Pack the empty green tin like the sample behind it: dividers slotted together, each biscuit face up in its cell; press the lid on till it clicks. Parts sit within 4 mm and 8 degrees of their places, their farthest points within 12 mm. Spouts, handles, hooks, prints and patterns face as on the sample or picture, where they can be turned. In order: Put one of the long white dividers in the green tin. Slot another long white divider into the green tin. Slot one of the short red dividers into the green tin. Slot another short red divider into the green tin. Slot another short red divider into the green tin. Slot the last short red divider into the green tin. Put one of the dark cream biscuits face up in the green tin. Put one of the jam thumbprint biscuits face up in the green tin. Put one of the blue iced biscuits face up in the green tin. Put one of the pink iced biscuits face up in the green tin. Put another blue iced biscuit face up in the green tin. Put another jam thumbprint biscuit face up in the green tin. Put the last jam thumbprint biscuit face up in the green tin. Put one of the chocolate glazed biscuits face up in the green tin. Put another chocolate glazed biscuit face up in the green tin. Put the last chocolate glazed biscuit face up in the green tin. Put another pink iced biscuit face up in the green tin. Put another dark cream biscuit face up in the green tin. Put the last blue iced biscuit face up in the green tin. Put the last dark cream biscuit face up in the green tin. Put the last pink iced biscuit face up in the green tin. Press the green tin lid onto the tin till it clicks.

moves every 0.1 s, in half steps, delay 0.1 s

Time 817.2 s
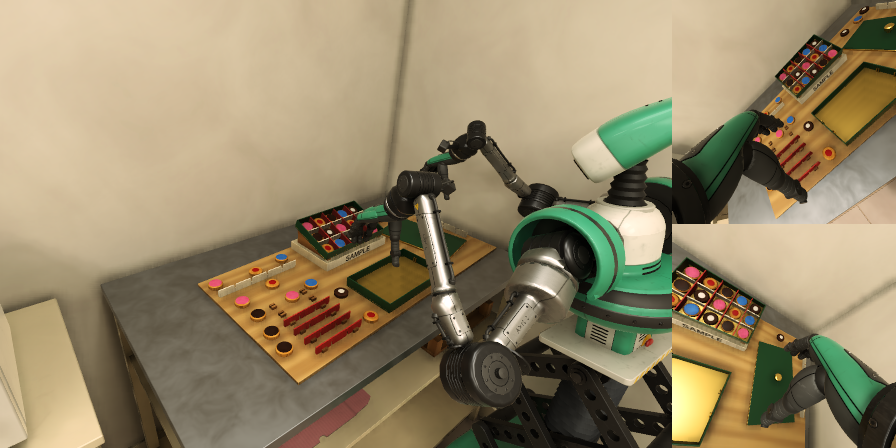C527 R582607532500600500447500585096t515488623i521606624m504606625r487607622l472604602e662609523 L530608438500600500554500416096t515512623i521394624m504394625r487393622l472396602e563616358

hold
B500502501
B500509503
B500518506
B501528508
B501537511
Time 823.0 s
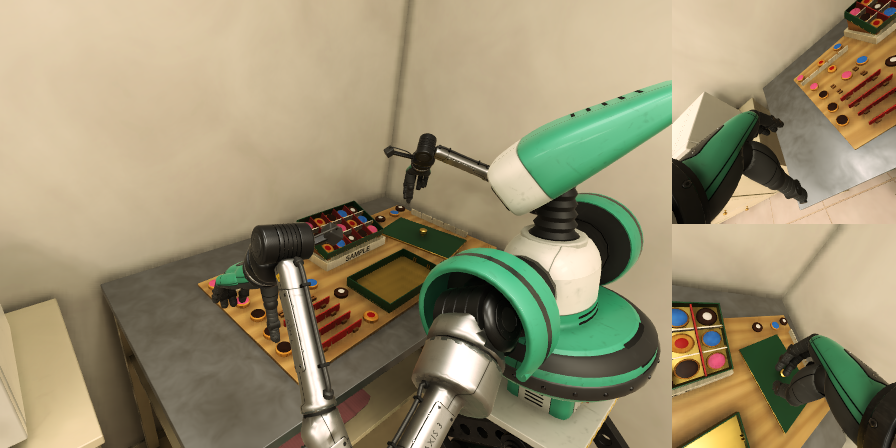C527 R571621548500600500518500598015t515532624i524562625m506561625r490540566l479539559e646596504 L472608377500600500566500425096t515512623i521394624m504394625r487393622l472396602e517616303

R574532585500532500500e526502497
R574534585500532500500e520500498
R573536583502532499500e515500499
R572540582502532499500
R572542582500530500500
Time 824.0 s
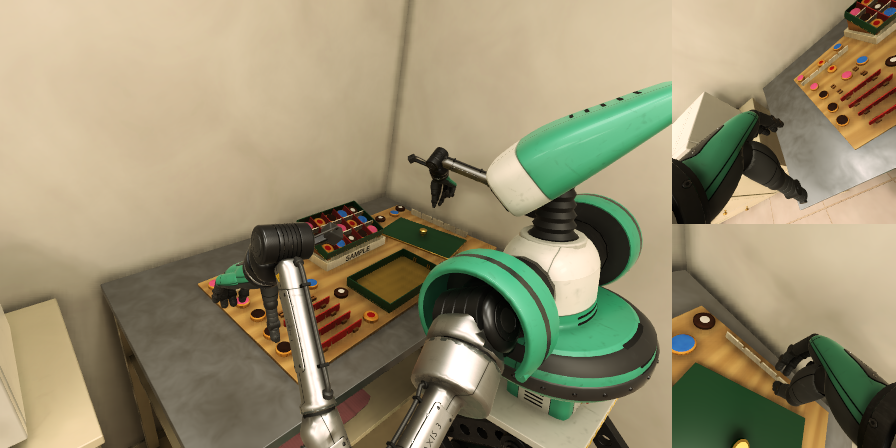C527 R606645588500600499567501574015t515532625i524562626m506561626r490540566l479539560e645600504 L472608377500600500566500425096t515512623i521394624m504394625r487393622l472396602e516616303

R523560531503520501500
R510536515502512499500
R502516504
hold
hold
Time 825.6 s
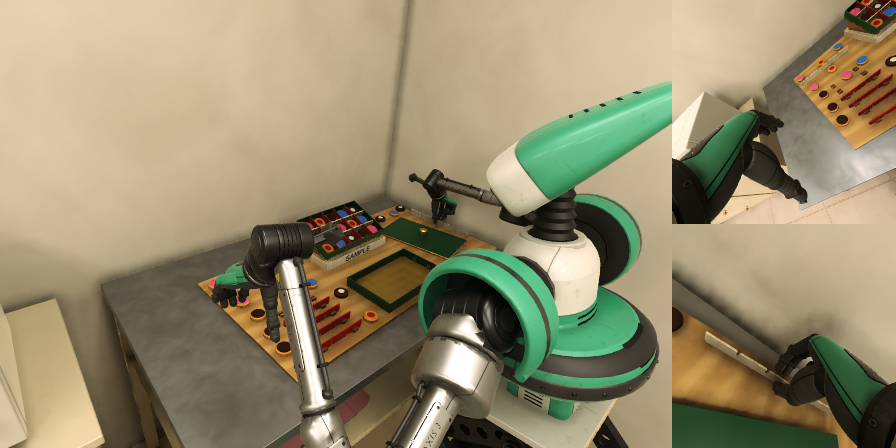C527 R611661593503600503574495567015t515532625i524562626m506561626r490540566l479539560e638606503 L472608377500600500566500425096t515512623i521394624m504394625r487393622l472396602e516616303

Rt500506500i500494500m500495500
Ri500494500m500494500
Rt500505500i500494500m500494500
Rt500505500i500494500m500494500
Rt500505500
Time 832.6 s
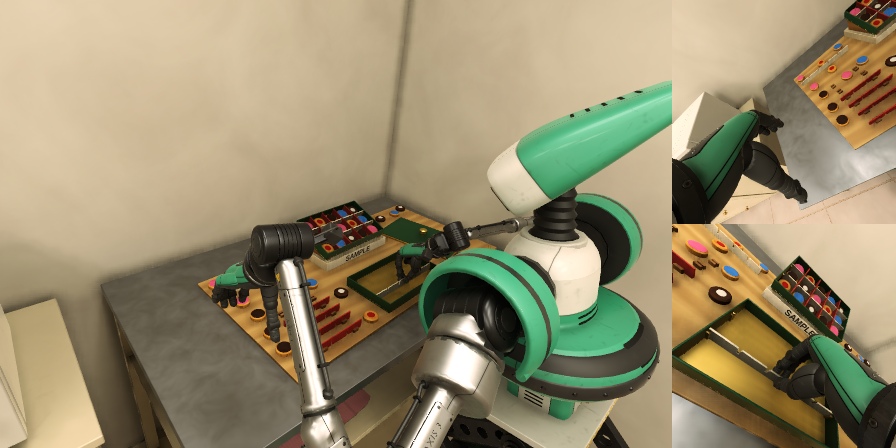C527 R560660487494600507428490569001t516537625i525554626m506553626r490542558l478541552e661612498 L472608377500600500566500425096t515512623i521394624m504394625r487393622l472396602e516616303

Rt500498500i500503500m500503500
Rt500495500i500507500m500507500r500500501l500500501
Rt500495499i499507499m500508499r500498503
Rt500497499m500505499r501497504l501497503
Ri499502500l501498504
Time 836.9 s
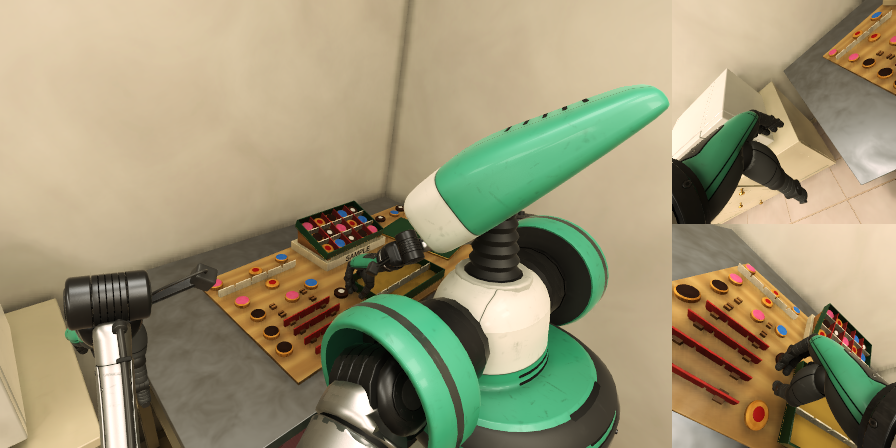C527 R523652456494600507429491569015t516532624i523562626m507562625r490540566l478539559e624608467 L434608346500600500566500425096t515512623i521394624m504394625r487393622l472396602e478616272

hold
R485488506
R465476515499500498500
R435472526499502498500
R413478536496502497500
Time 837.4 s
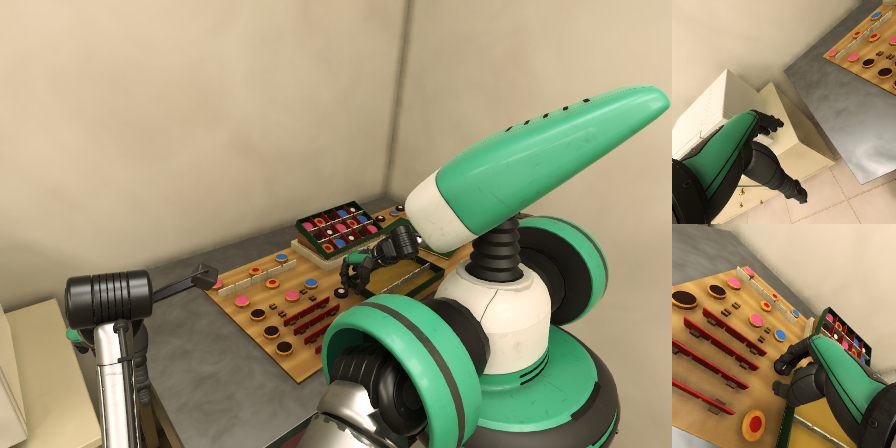C527 R517648459495600507429491570015t516532624i523562626m507562625r490540566l478539559e617609469 L434608346500600500566500425096t515512623i521394624m504394625r487393622l472396602e478616272

R398484542496502497500
R396488543496504497500e403500505
R393492542e402496499
R393496542499502498500e405494493
R394500544497502499500e406496485
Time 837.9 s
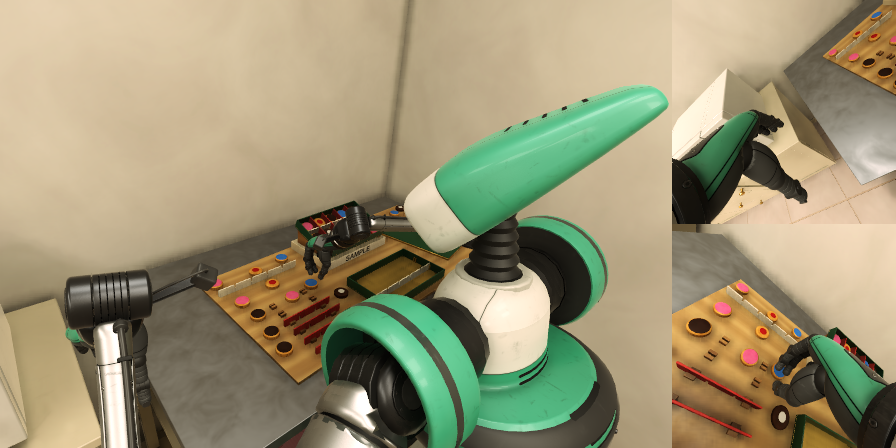C527 R491646469498600504430496571015t516532624i523562626m507562625r490540566l478539559e592609470 L434608346500600500566500425096t515512623i521394624m504394625r487393622l472396602e478616272

R394502544497504499500e404494479
R394506544e402492471
R394510544500502500500
R396516543500502500500
R403522539497502499500
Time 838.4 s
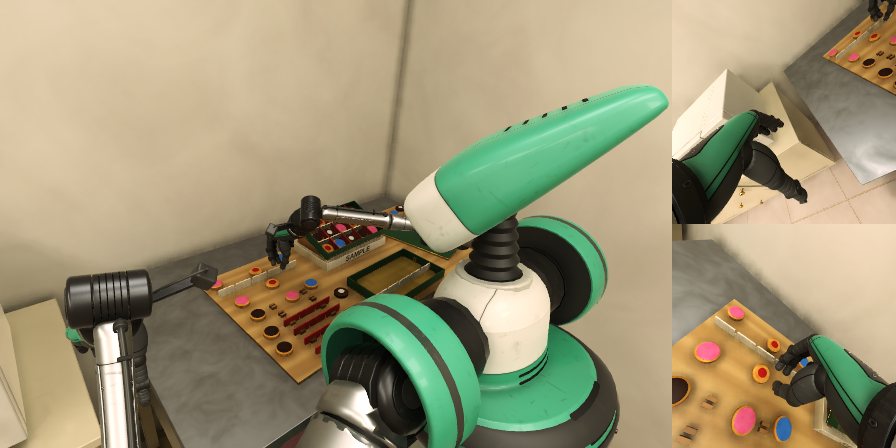C527 R464648480500600501432499573015t516532624i523562626m507562625r490540566l478539559e567606461 L434608346500600500566500425096t515512623i521394624m504394625r487393622l472396602e478616272

R428526530
R454526520501502502500
R481518511
hold
hold
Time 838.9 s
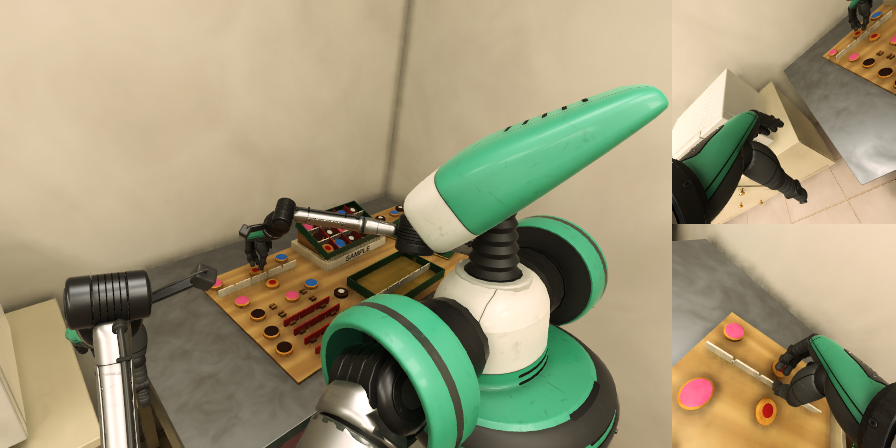C527 R453653484500600500432500574015t516532624i523562626m507562625r490540566l478539559e555605453 L434608346500600500566500425096t515512623i521394624m504394625r487393622l472396602e478616272

R501500502
hold
hold
hold
R502508499504502503500
R504518498506502506500
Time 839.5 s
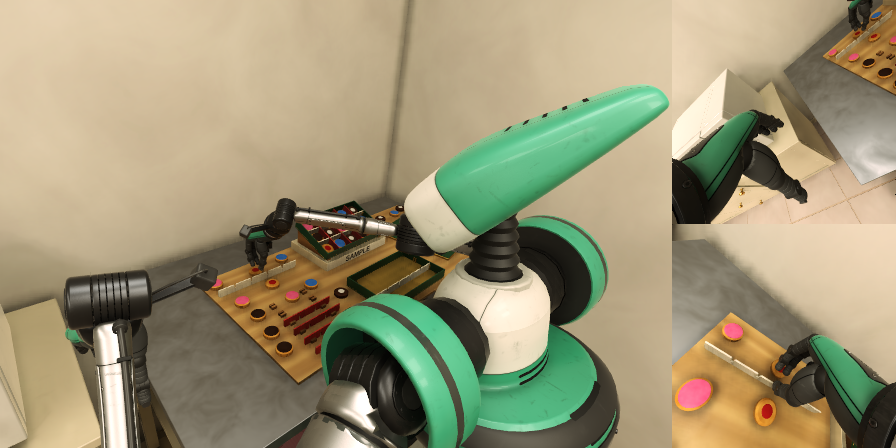C527 R453653484499600501433499574015t516532624i523562626m507562625r490540566l478539559e555606453 L434608346500600500566500425096t515512623i521394624m504394625r487393622l472396602e478616272

R504528498505502504500
R502530499
R500530500
R498526501
R498516501
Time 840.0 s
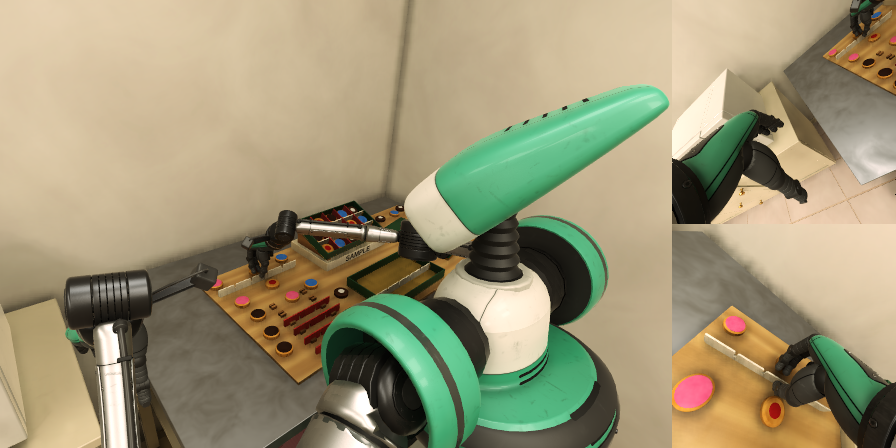C527 R454661485497600503433496574015t516532624i523562626m507562625r490540566l478539559e556610453 L434608346500600500566500425096t515512623i521394624m504394625r487393622l472396602e478616272

hold
R502500499
Rt499502500i500496499m500498500
Rt499504500i500494499m500495500
Ri500494500
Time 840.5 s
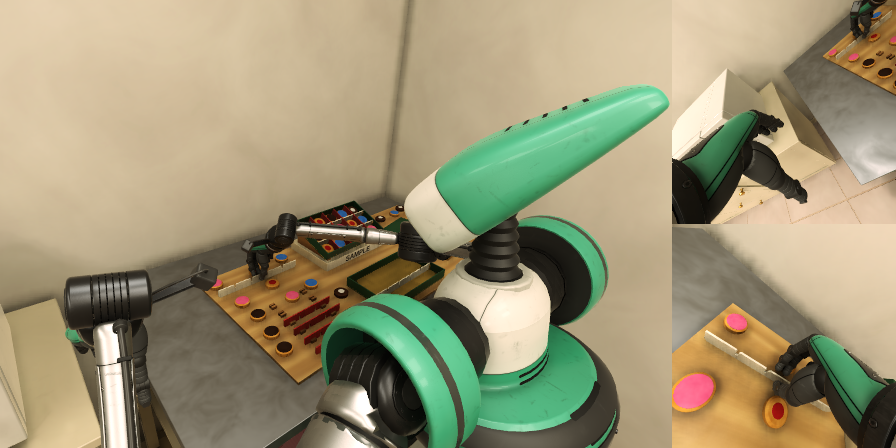C527 R454662484497600503433496574011t515534624i523559625m507559625r490540566l478539559e556610453 L434608346500600500566500425096t515512623i521394624m504394625r487393622l472396602e478616272

Rt500504500i500496500m500495500
Rt500504500i500495500m500495500
Rt500504500i500495500m500495500
Rt500504500i500496500m500496500
Rt501503499i500499499m500499499
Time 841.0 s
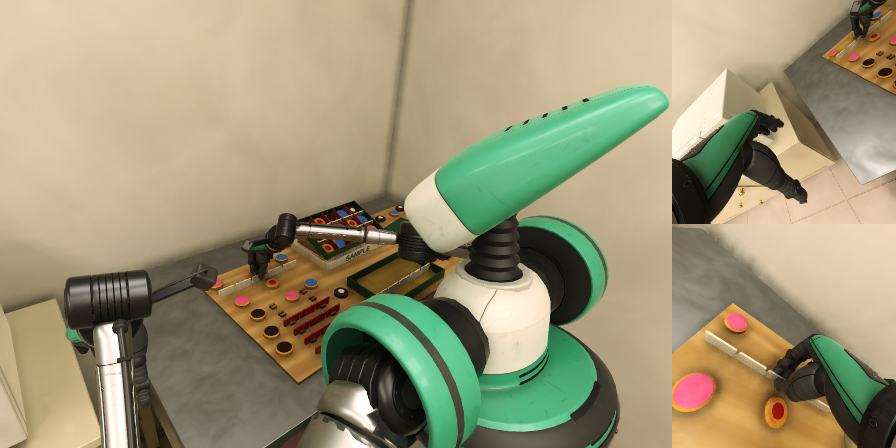C527 R454662484497600503433496574000t515537625i524553626m507553626r490540566l478539559e556610453 L434608346500600500566500425096t515512623i521394624m504394625r487393622l472396602e478616272

Rt501507497i499498498m499498498r500501498l501500498
Rr500500497
Rt501507498i499496499m499496499l501500497
Rm500496499r500500497
Rr500500497l500500498
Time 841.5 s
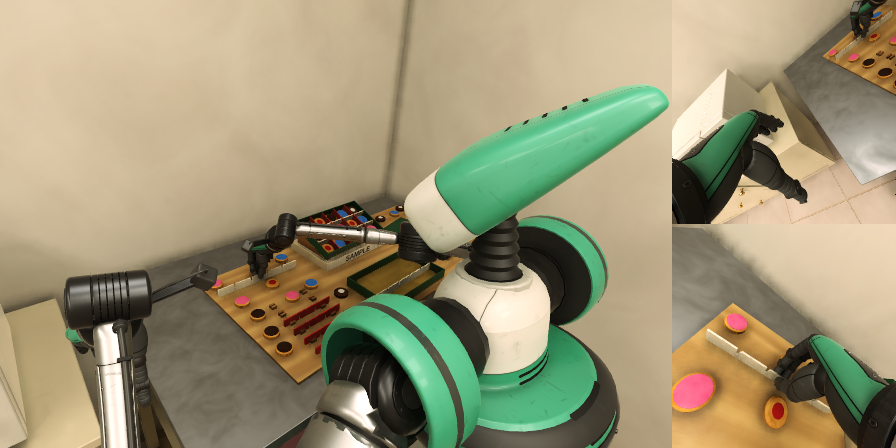C527 R454662484497600503433496574000t515539624i524553625m506553625r490540563l479539557e556610453 L434608346500600500566500425096t515512623i521394624m504394625r487393622l472396602e478616272

Rr500500497l500500498
hold
Rr499501498l500501498
R500488500
R500470500
R503448501e505474513
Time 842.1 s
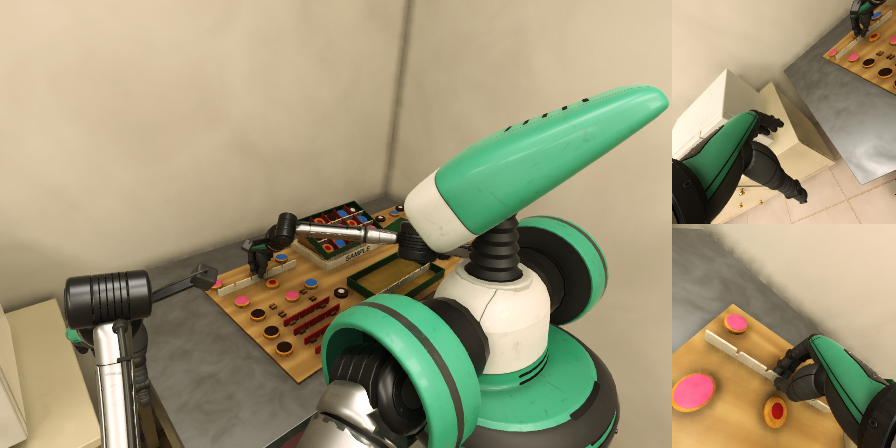C527 R454659484497600503433496574000t515538624i524552625m506553625r490541559l478540553e556609453 L434608346500600500566500425096t515512623i521394624m504394625r487393622l472396602e478616272

R510430501t500507498r500502499l500501499
R530420504
R559420509500498500500
R589432513
R609450516e604492557
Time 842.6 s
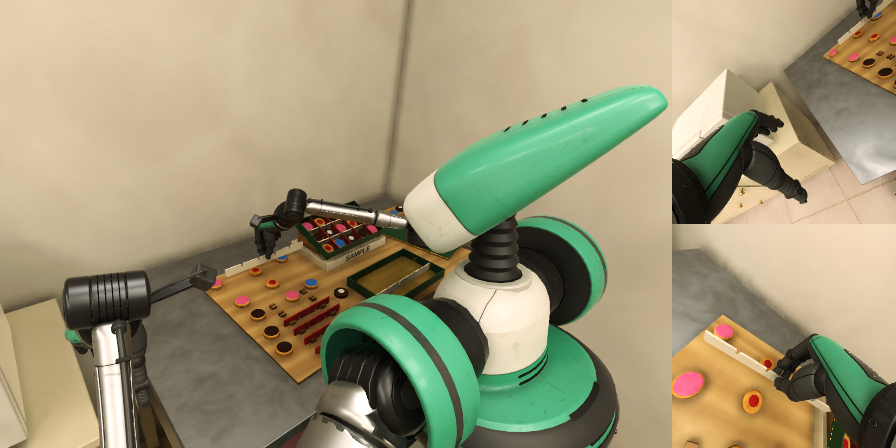C527 R464641486497600504433495574000t515538624i524552625m506553625r490542558l478541552e567604462 L434608346500600500566500424096t515512623i521394624m504394625r487393622l472396602e478616272

R618472516e613498548
R620486516e619502538
R622496515e619504526
R622504515e621504518
R623508517499498498500
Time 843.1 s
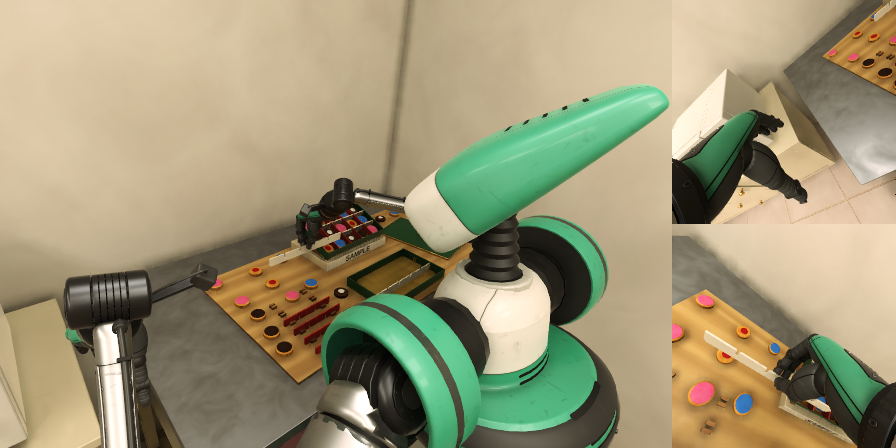C527 R494637490496600504433495574000t515538624i524552625m506553625r490542558l478541552e597604471 L434608346500600500566500425096t515512623i521394624m504394625r487393622l472396602e478616272

R623514517
R621516518
R620522516
R620526515
R618528516
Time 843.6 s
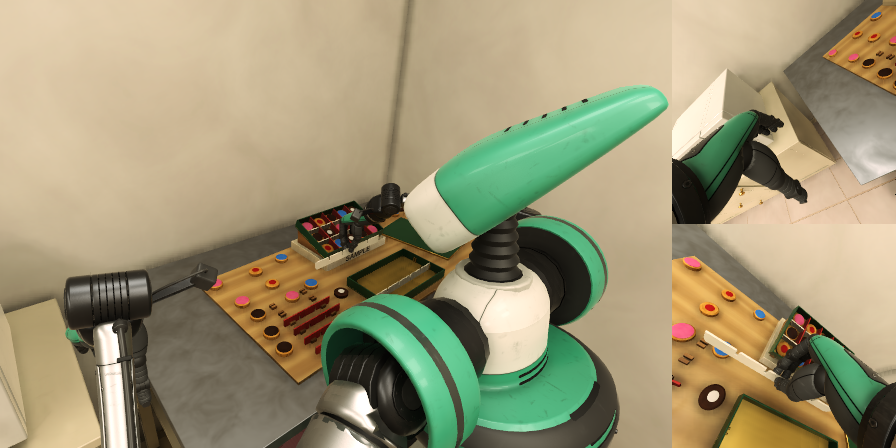C527 R524642493497600504432495573000t515538624i524552625m506553625r490542558l478541552e627603467 L434608346500600500566500424096t515512623i521394624m504394625r487393622l472396602e478616272

R616532517
R613538516500498500500
R595540512
R568536508
R540526506497500499500
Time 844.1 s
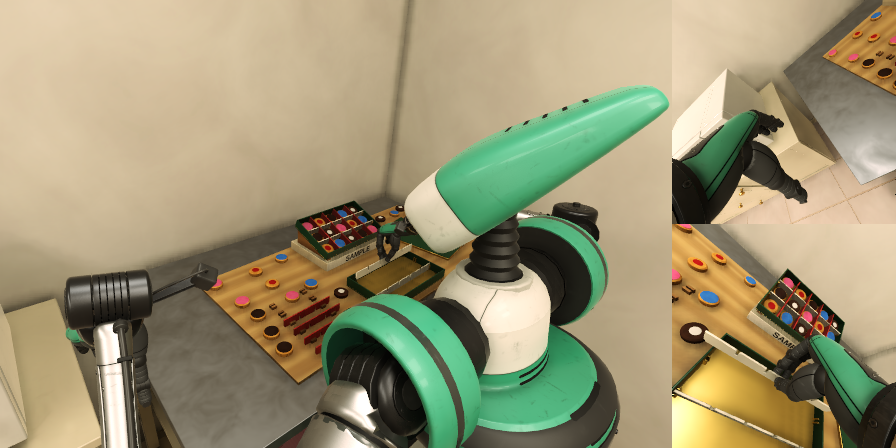C527 R549651497497600504431495573000t515538624i524552625m506553625r490542558l478541552e650595455 L434608346500600500566500425096t515512623i521394624m504394625r487393622l472396602e478616272

hold
hold
R500500500
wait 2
R500502500505500502500
R502506499508502502500
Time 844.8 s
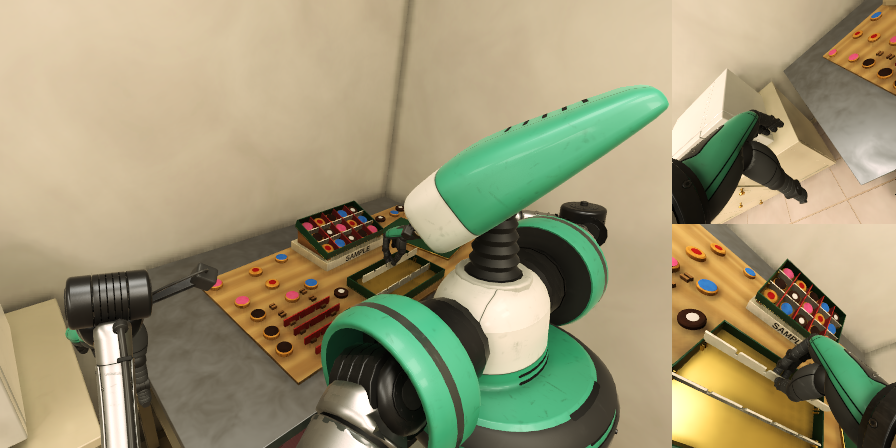C527 R551652497497600503431495573000t515538624i524552625m506553626r490542558l478541552e651594454 L434608346500600500566500425096t515512623i521394624m504394625r487393622l472396602e478616272

R501512497506502503500
R501514497
R500516500
R500516500
R500518500
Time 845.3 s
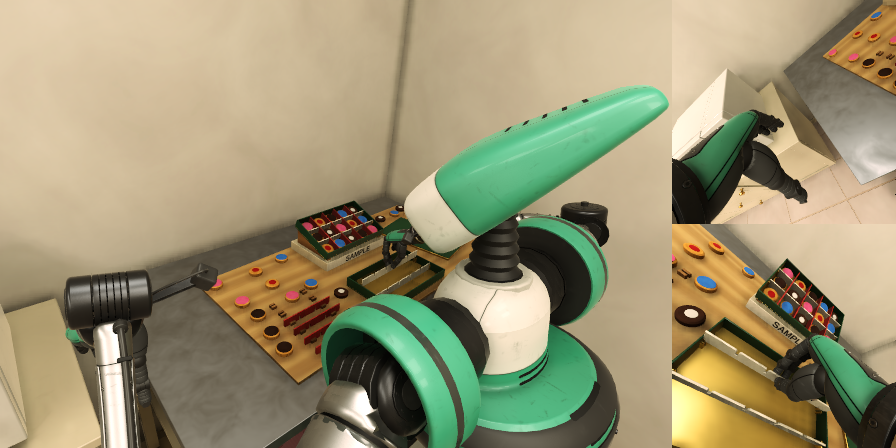C527 R551656497495600507432492573000t515538624i524552625m506553626r490542558l478541552e651594454 L434608346500600500566500425096t515512623i521394624m504394625r487393622l472396602e478616272

R500516500
hold
R500502500
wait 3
R500504500
R500510500
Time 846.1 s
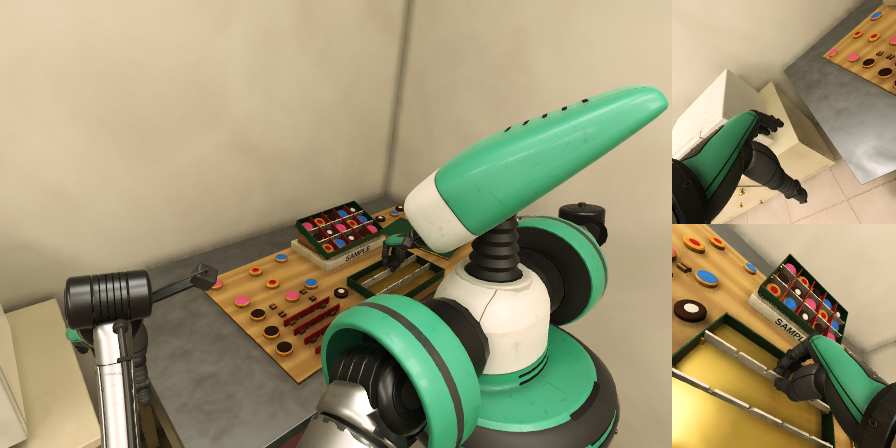C527 R551658497495600507432492573000t515538624i524552625m506553626r490542558l478541552e651595454 L434608346500600500566500425096t515512623i521394624m504394625r487393622l472396602e478616272

R502512499
R502510499t501505499i499497499
R500506500t500502500i500499500m500499500
Rt500499500i500501500m500501500
Rt500499500i500502500m500502500
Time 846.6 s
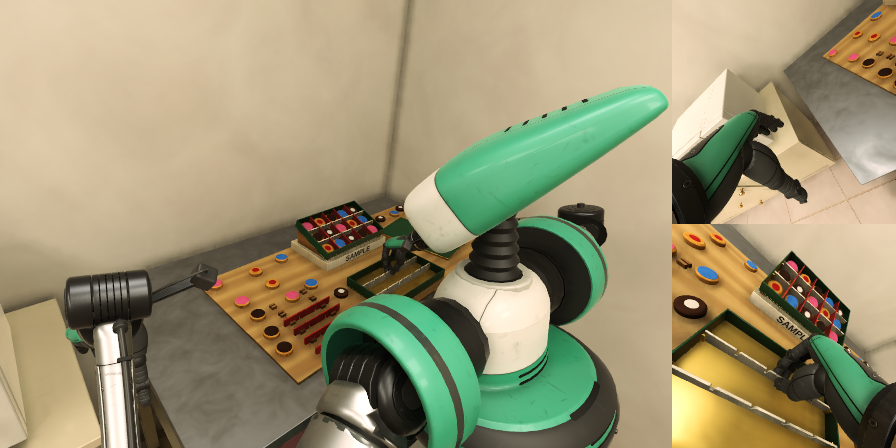C527 R551660497495600507432491573000t515538625i524553626m506553626r490542558l478541552e651595454 L434608346500600500566500425096t515512623i521394624m504394625r487393622l472396602e478616272

Rt500498500i500502500m500502500
Rt500498500i500503500m500503500
Rt500495500i500507500m500507500r500499501l500500501
Rr500500502
Rr500497504l501497503
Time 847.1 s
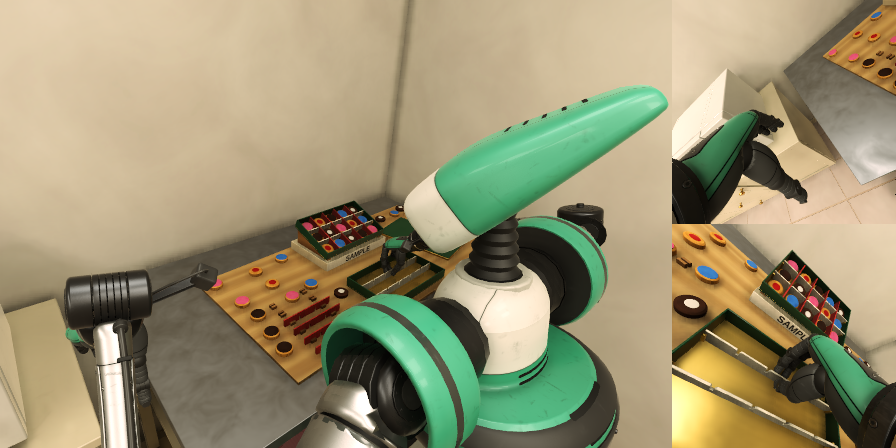C527 R551661497495600507432492573010t514534625i524558626m506559626r490542558l478541553e651595454 L434608346500600500566500425096t515512623i521394624m504394625r487393622l472396602e478616272

Ri500502500r500497504l501498504
Rr500498504l500499502
Rl500500502
Rr500500502
Rl501500502
Rr500501502
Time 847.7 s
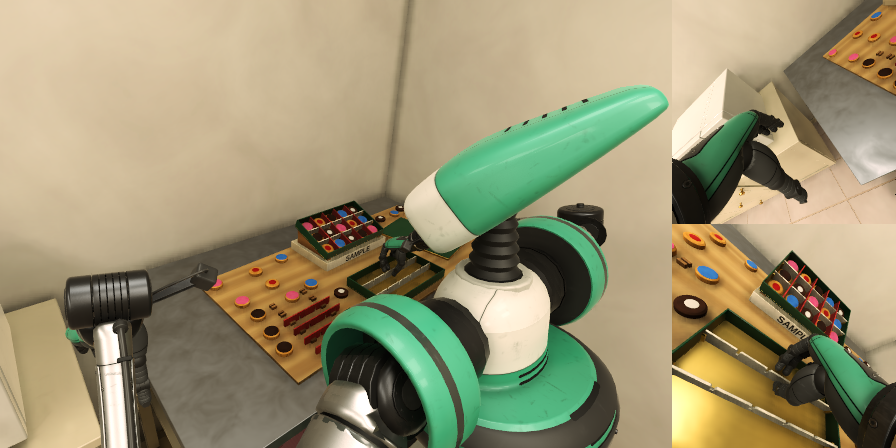C527 R551661497495600507432492573015t515532625i524562626m506562626r490539565l479539558e651595454 L434608346500600500566500425096t515512623i521394624m504394625r487393622l472396602e478616272

Rl500500502
R500490500
R502472499l500500501
R493456492
R480448484
R457452467497500499500
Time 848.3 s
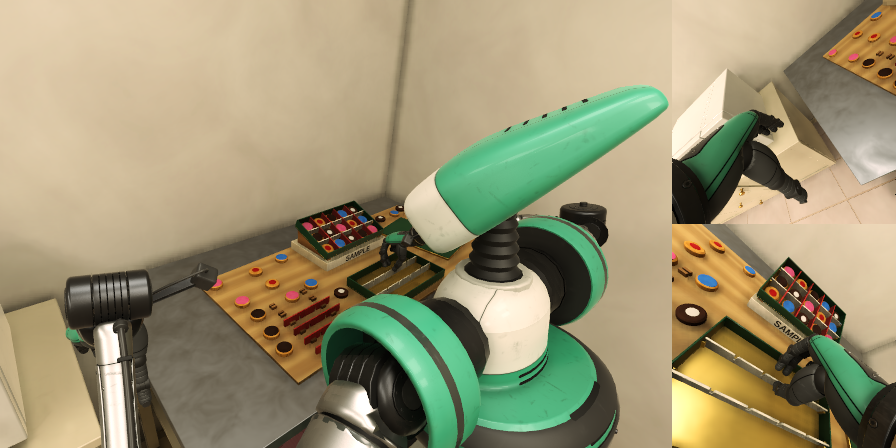C527 R550653495495600507432491573015t515532625i524562626m506562626r490540566l478539560e651594454 L434608346500600500566500425096t515512623i521394624m504394625r487393622l472396602e478616272

R433464448e455522534
R415476435496498497500e434532545
R409484429e417536548
R409492429496500497500
R409496429496500497500
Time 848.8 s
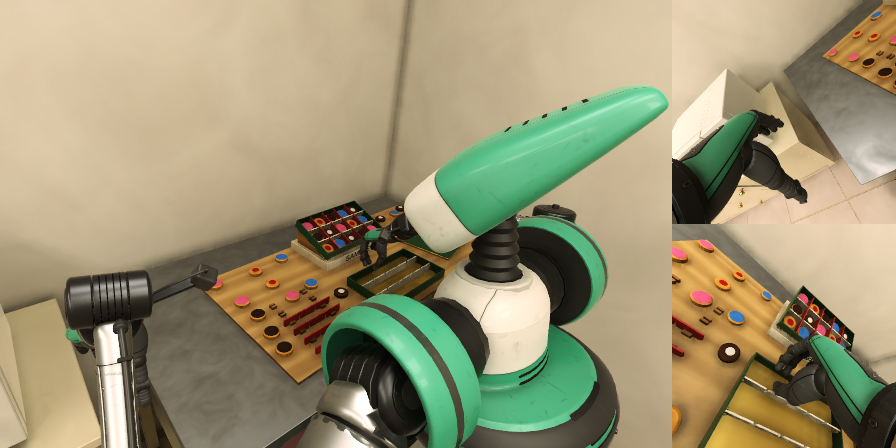C527 R530648480497600505432494573015t515532625i524562626m506562626r490540566l478539560e634602465 L434608346500600500566500425096t515512623i521394624m504394625r487393622l472396602e478616272

R409498429
R409500429499498498500
R409504429497500499500e385526515
R409506429496500497500
R412512430
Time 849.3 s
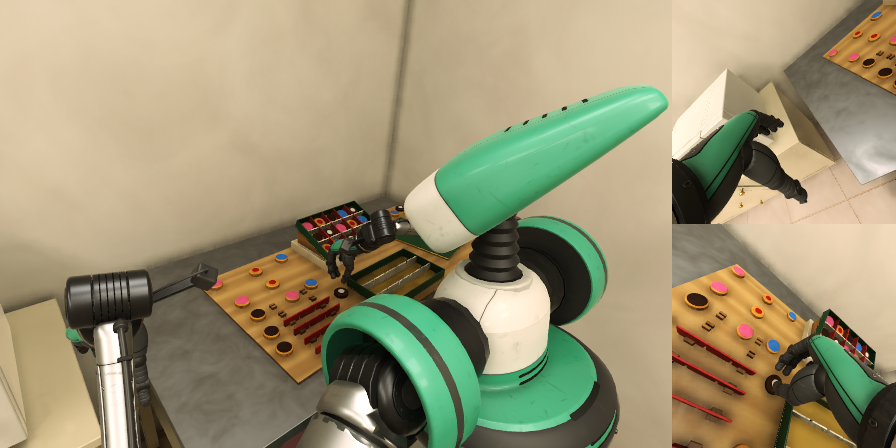C527 R507648462499600502431498573015t515532625i524562626m506562626r490540566l478539560e606610470 L434608346500600500566500425096t515512623i521394624m504394625r487393622l472396602e478616272

R414518430496498497500
R427524442
R448526460
R472522479e468506492
R491510491
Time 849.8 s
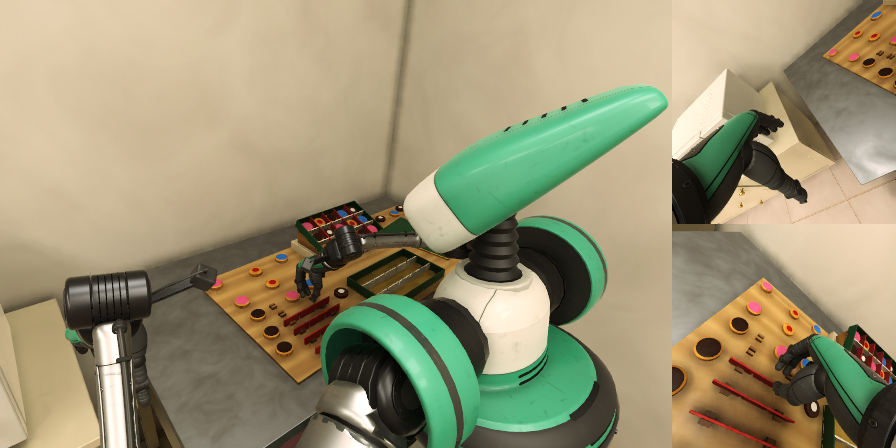C527 R491654450500600500431500572015t515532625i524562626m506562626r490540566l478539560e586615466 L434608346500600500566500425096t515512623i521394624m504394625r487393622l472396602e478616272

R499502498
hold
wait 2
R502506499504500503500
R504516495506502506500
R504526495
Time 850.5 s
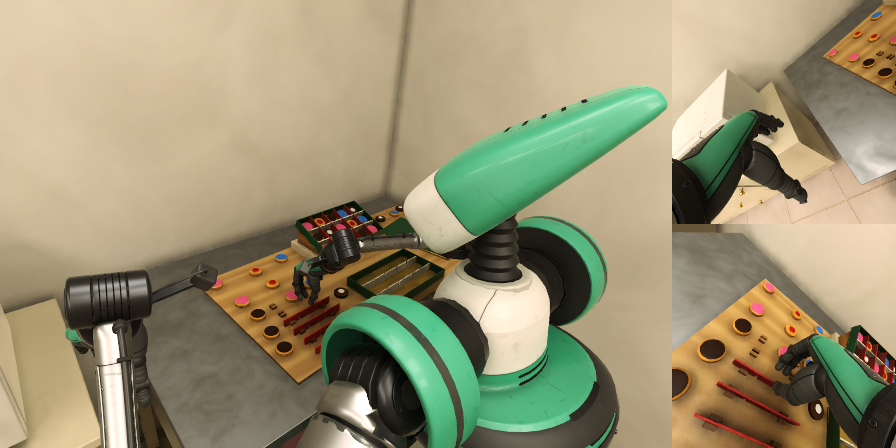C527 R491655450499600502431498572015t515532625i524562626m506562626r490540566l478539560e587616466 L434608346500600500566500425096t515512623i521394624m504394625r487393622l472396602e478616272

R501530497
R500530500
R498526501
R501516502
hold
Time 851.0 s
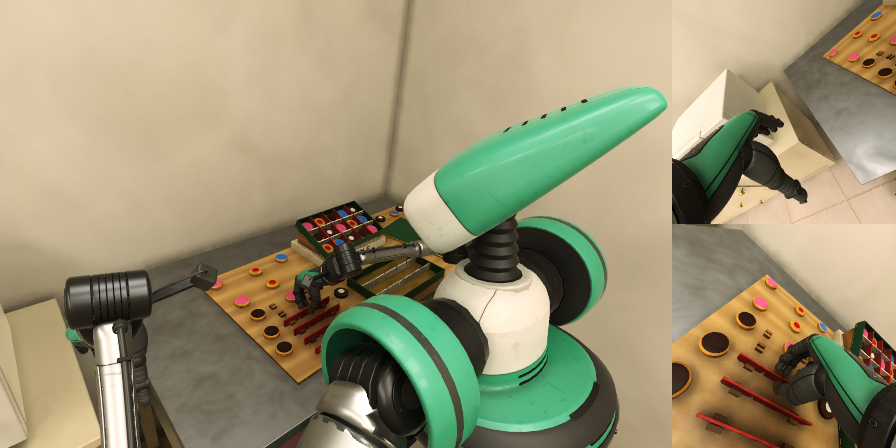C527 R491662449497600503432496573015t515532625i524562626m506562626r490540566l478539560e588619465 L434608346500600500566500425096t515512623i521394624m504394625r487393622l472396602e478616272

hold
Rt500504500i500497500m500496500
Rt500506500i500495500m500494500
R500500500t500506500i500494500m500494500
Rt500506500i500494500m500494500
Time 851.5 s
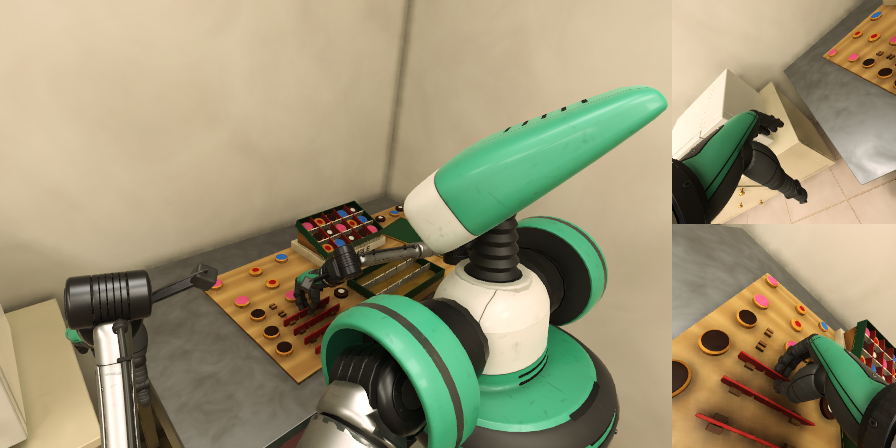C527 R491662449497600503432496573005t515537625i524557626m506556626r490540566l478539560e588619465 L434608346500600500566500425096t515512623i521394624m504394625r487393622l472396602e478616272

Rt500506500i500494500m500494500
Rt501502499i500498499m500498499
Rt501506497i499498498m500497497r500500499l500500499
Rt501508497r500500497l501500497
Ri499497499m499496498
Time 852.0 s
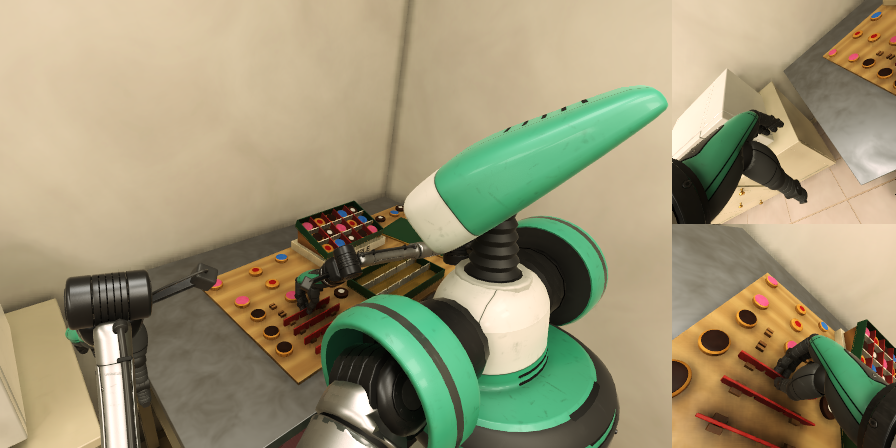C527 R491662449497600503432496573000t515539624i524554625m507554625r490540565l479539558e588619465 L434608346500600500566500425096t515512623i521394624m504394625r487393622l472396602e478616272

Rr500500497l501501497
Rr500500497l500500498
Rl500500498
Rr500501497l500501498
hold
R500488500
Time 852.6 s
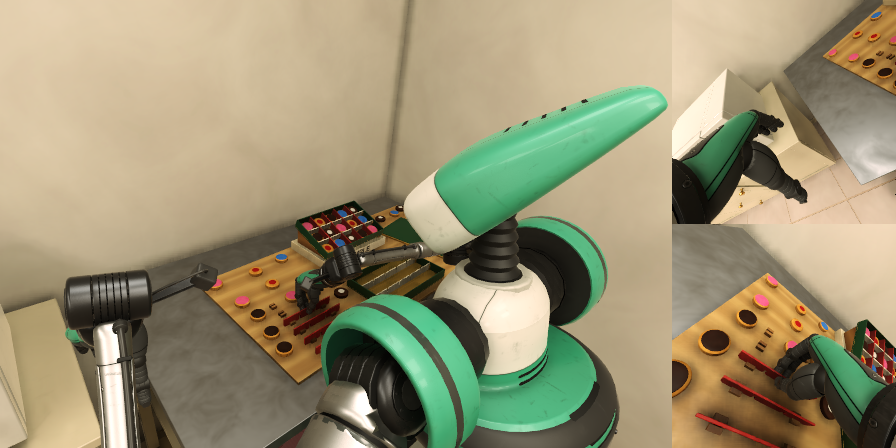C527 R491662449497600503432496573000t515539624i523554625m506554625r490540560l479540554e588619465 L434608346500600500566500425096t515512623i521394624m504394625r487393622l472396602e478616272

R500470500
R504454503503504501500r500501499l500500499
R514450508500510500500
R528454519500522500500e509480509
R547466531500532500500e521482509
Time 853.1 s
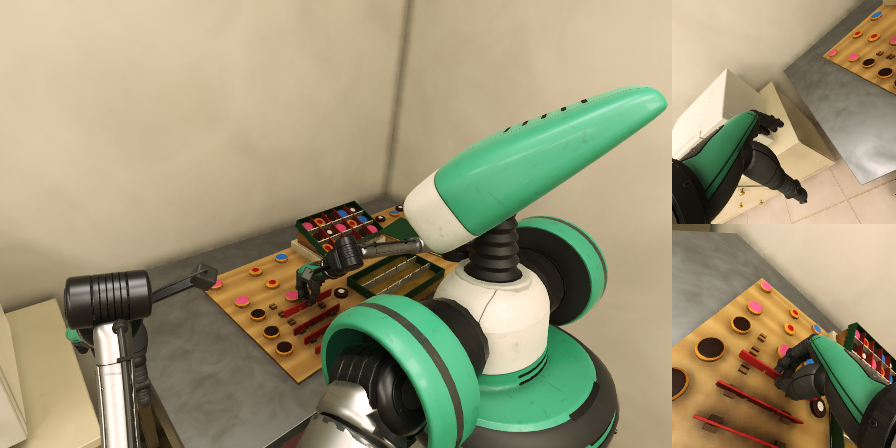C527 R493654450497600503435496576000t515539624i523554625m506553625r490542558l478541553e588616467 L434608346500600500566500425096t515512623i521394624m504394625r487393622l472396602e478616272

R559476541500538500500e530488509
R565484544499540498500e533496507
R563488545499542498500e532498505
R564492543500542500500e532496505
R565494544500542500500
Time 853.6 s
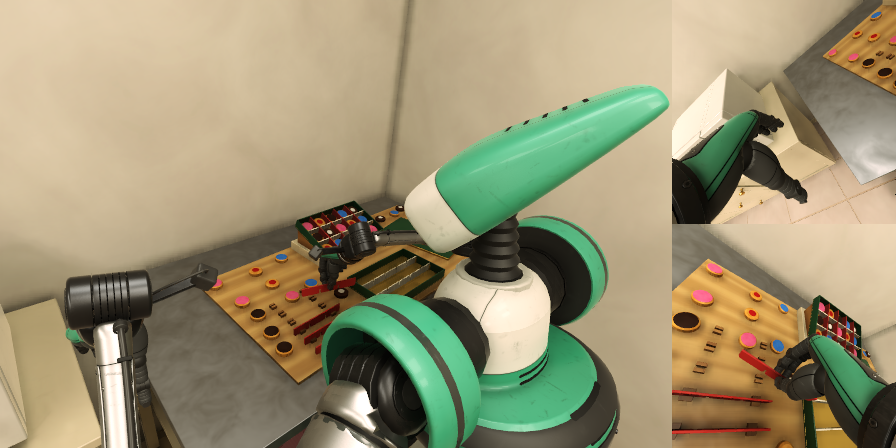C527 R506649459498600504460496592000t515539624i523554625m506553625r490542558l478541553e595614468 L434608346500600500566500424096t515512623i521394624m504394625r487393622l472396602e478616272

R565496544499542498500
R563496545499542498500
R565496544502542499500
R565498544502540499500
R565498544499540498500e536480503
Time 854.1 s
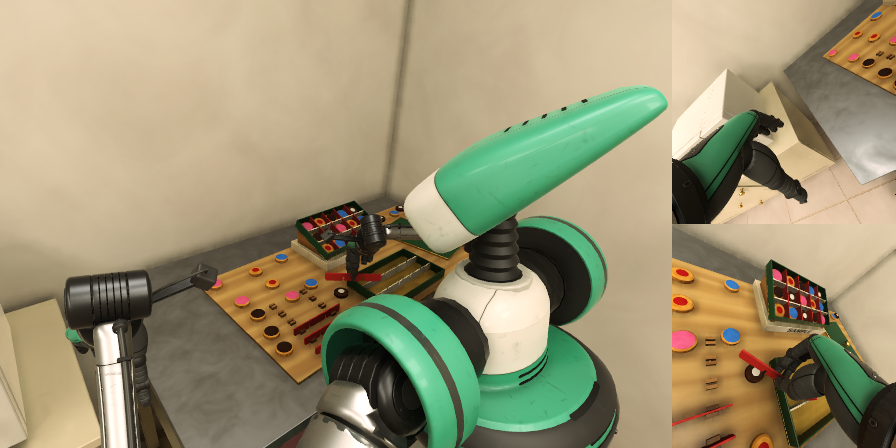C527 R524647472499600505499495600000t515539624i523554625m506553625r490542558l478541553e606614469 L434608346500600500566500425096t515512623i521394624m504394625r487393622l472396602e478616272

R563500545499542498500e539462509
R564500547500542500500e539450509
R565502544500542500500t500507498e540454506
R565502544499540498500e536458503
R565504544499540498500e534466500
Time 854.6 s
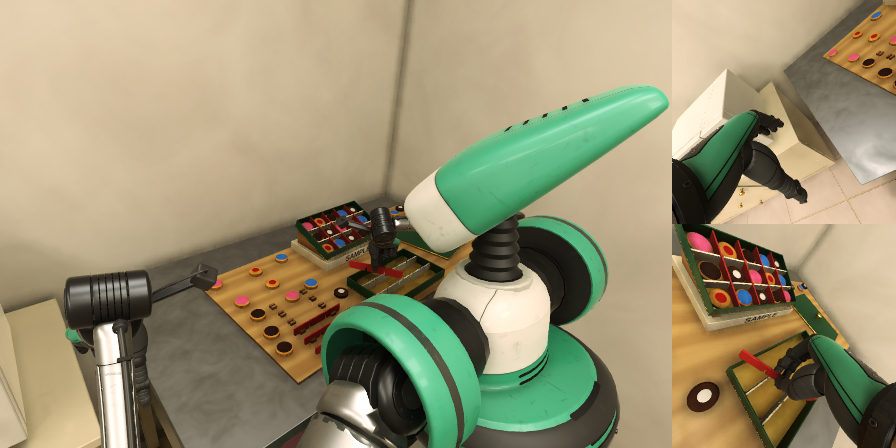C527 R540648483501600504535496594000t514539624i523554625m506553625r490542558l478541553e616603470 L434608346500600500566500425096t515512623i521394624m504394625r487393622l472396602e478616272

R563508545500542500500e533470498
R563510545500542500500e529480495
R562514543499540498500e527488495
R554518537499534498500e522494495
R537520526500526500500
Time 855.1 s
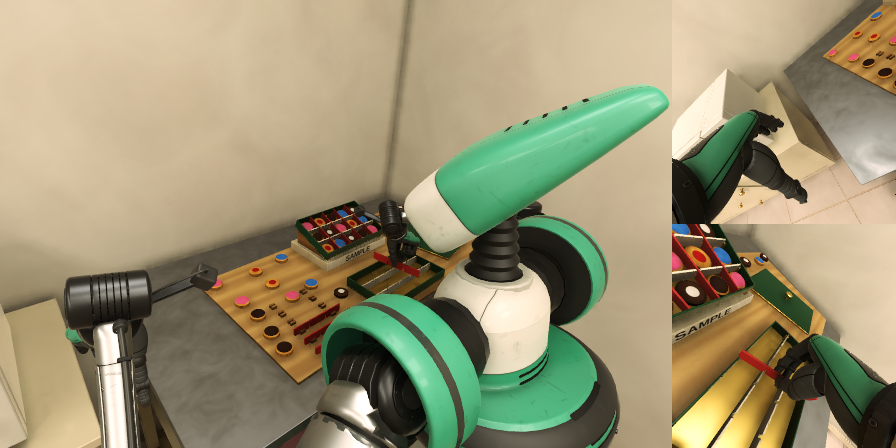C527 R556650494503600503565496576000t514539624i523554625m506553625r490542558l478541553e623599469 L434608346500600500566500425096t515512623i521394624m504394625r487393622l472396602e478616272

R522514515502518499500
hold
hold
R497500499
hold
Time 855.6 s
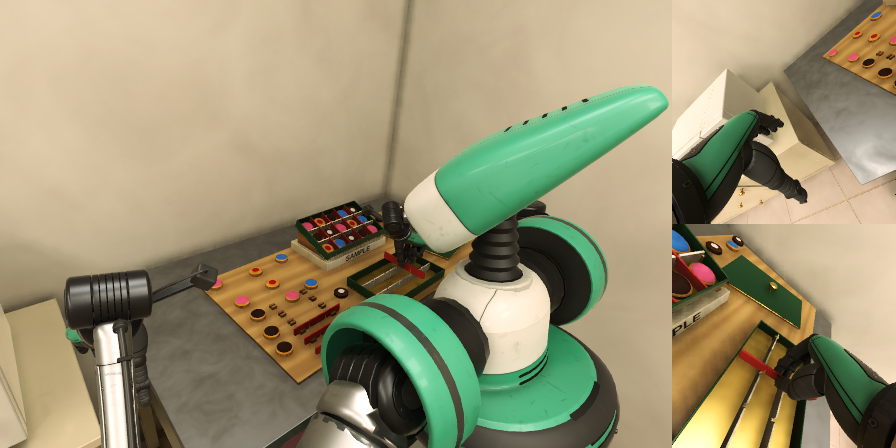C527 R560653497504600503573495569000t514539624i523554625m506553625r490542558l478541553e624599469 L434608346500600500566500425096t515512623i521394624m504394625r487393622l472396602e478616272

R500500500
hold
hold
R503506501500496500500
R504514500500494500500
R504520500
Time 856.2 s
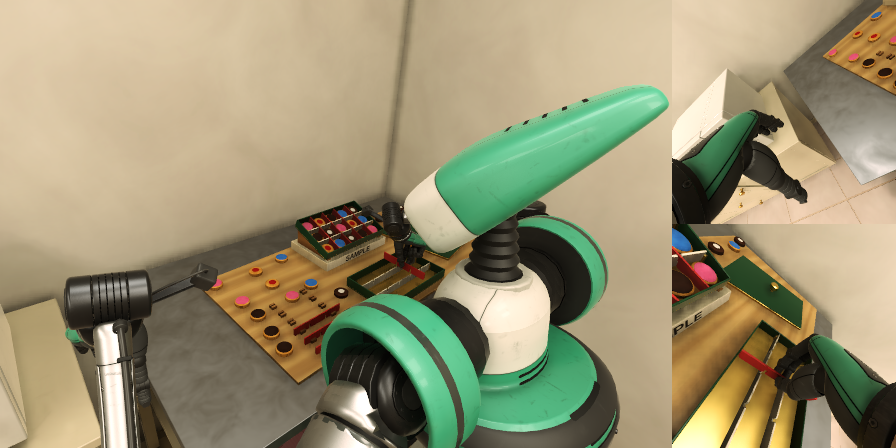C527 R561654497504600503571495570000t514539624i523554625m506553625r490542558l478541553e624599469 L434608346500600500566500425096t515512623i521394624m504394625r487393622l472396602e478616272

R503522501
R501524502
R500524500
R499524498
R500522500
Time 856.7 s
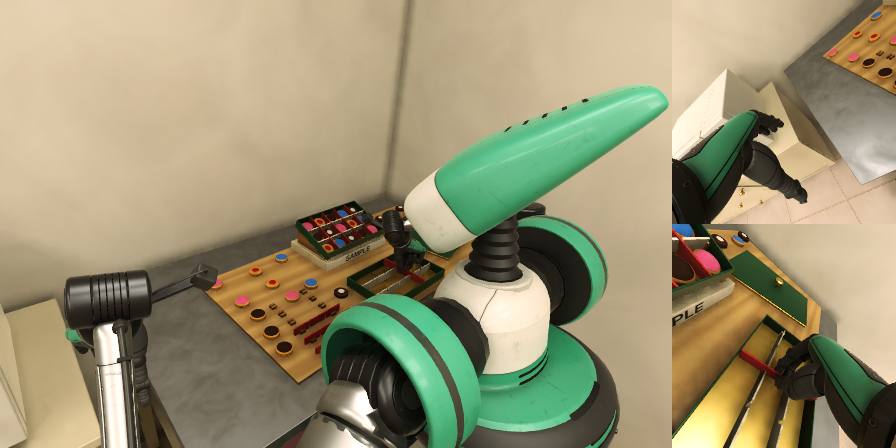C527 R561660497504600503571495571000t514539624i523554625m506553625r490542558l478541553e624601468 L434608346500600500566500425096t515512623i521394624m504394625r487393622l472396602e478616272

R502514499
hold
hold
Rt499507497m500497499
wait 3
R500502500t500504499i500498499m500498499
Rt500500501i500499500m500499500
Rt500499500i500501500m500501500
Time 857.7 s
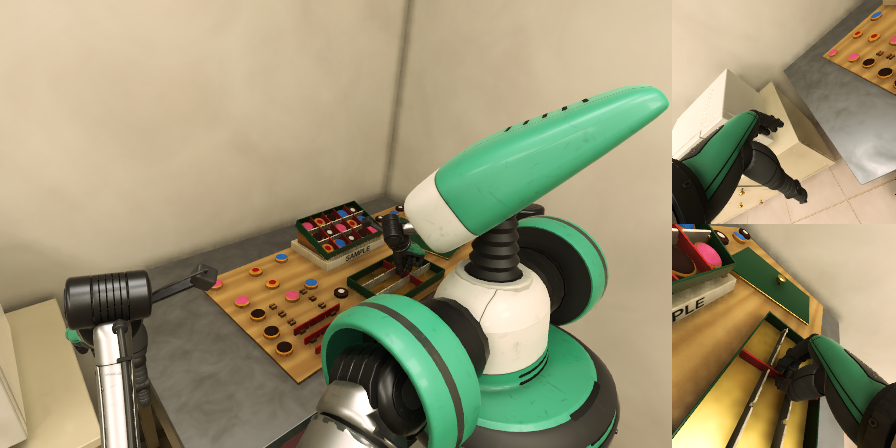C527 R561662497503600503571495571000t514539624i524554625m506554625r490542558l478541553e624602468 L434608346500600500566500425096t515512623i521394624m504394625r487393622l472396602e478616272

Rt500498500i500502500m500502500
Rt500498499i500503500m500503500
Rt500497500i500503500m500503500
Rt500495500i500505500m500506500r500500502l500500502
Rt501496500r500499505
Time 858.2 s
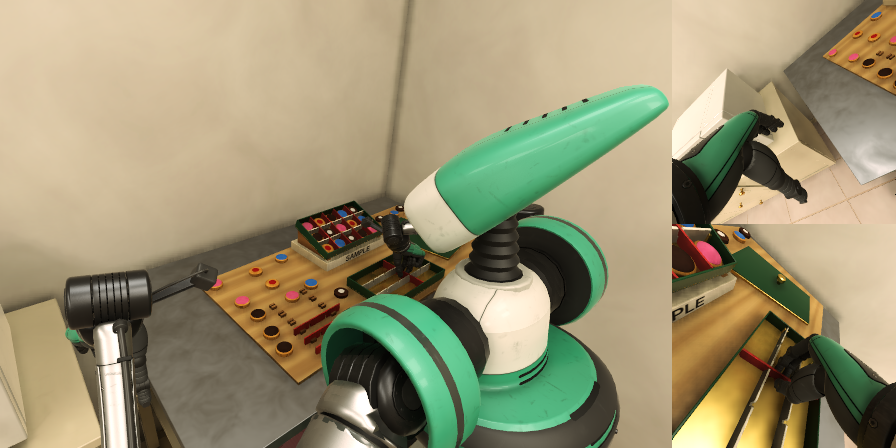C527 R561662497504600503571495571009t514535624i524558625m506558625r490542559l478540553e624602468 L434608346500600500566500425096t515512623i521394624m504394625r487393622l472396602e478616272

Ri500503500l501498503
Rr500499505l501498503
R500490500i500501500r500500502l501499503
R500470500r500500502l500500502
R495456496501496502500
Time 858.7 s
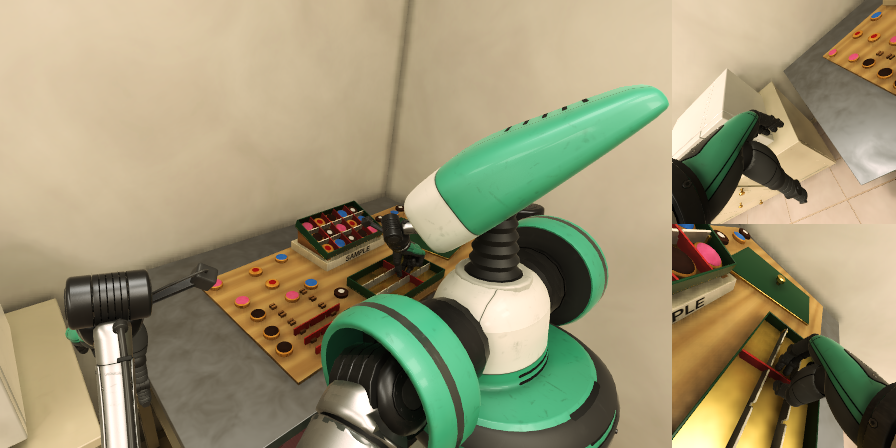C527 R561660497503600503571495571014t515533624i524561625m506562626r490541565l479539558e624601468 L434608346500600500566500425096t515512623i521394624m504394625r487393622l472396602e478616272

R489452488500488500500l500500501
R475458475500476500500l500500501
R457468462500466500500l500500501
R445478453500462500500e477492508
R440486448498460501500
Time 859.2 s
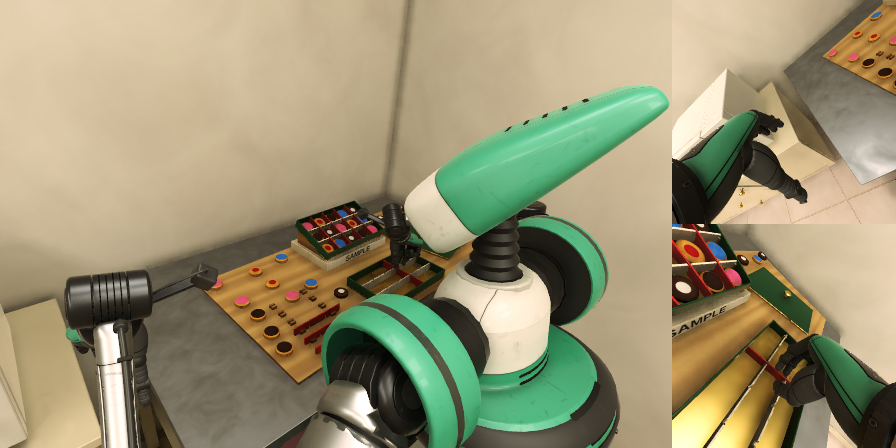C527 R553650490502600504554495584014t515533624i524562625m506562626r490540566l479539559e623599469 L434608346500600500566500425096t515512623i521394624m504394625r487393622l472396602e478616272

R443490449498460501500
R443492449498460501500
R442492447498460501500
R442494447498458501500
R442496447498458501500e466496505
